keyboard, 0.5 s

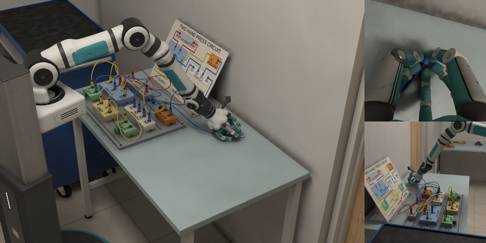R 231 1325 1905, 71 70 4, -17 22 -96, 20, tips 0 -18 147, 18 -6 147, 11 15 147, -9 14 146, -15 -6 146. Base. Camera 1346, 0 55 83, 100 0 0

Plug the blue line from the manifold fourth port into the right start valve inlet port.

> a4 f4 x20 thumb 0 6 -3 index -10 2 -5 middle -6 -8 -4 ring 6 -8 -5 little 8 3 -5
